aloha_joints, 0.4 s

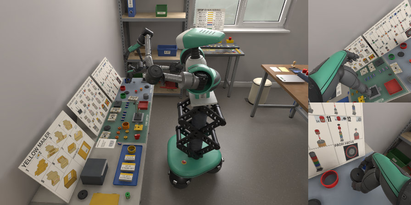R joints 36 43 -21 88 21 -67 76, 638 -384 59, 31 24 -92, 62 -78 0, 30, tips 15 14 124, 15 74 125, 7 44 69, -10 41 61, -21 40 55. L joints 109 16 -60 94 64 -111 66, 498 -9 421, 0 0 -100, -100 0 0, 96, tips 15 12 123, 21 -106 124, 4 -106 125, -13 -107 122, -28 -104 102. Torso joints 218. Base. Camera 264 1346 942, 6 -83 -55, -100 -6 -1
[1.908, 0.286, -1.055, 1.635, 1.120, -1.935, 1.148, 1.00, 0.015, 0.012, 0.123, 0.021, -0.106, 0.124, 0.004, -0.106, 0.125, -0.013, -0.107, 0.122, -0.028, -0.104, 0.102, 0.632, 0.745, -0.358, 1.530, 0.360, -1.175, 1.321, 0.31, 0.015, 0.014, 0.124, 0.015, 0.074, 0.125, 0.007, 0.044, 0.069, -0.010, 0.041, 0.061, -0.021, 0.040, 0.055, 0.218, 0.000, 0.000, 0.000]

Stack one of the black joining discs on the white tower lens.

[1.907, 0.287, -1.055, 1.636, 1.120, -1.935, 1.148, 1.00, 0.015, 0.012, 0.123, 0.021, -0.106, 0.124, 0.004, -0.106, 0.125, -0.013, -0.107, 0.122, -0.028, -0.104, 0.102, 0.567, 0.947, -0.152, 1.791, 0.577, -1.388, 1.266, 0.16, 0.015, 0.018, 0.124, 0.015, 0.070, 0.125, 0.007, 0.044, 0.069, -0.010, 0.041, 0.062, -0.021, 0.040, 0.055, 0.218, 0.000, 0.000, 0.000]
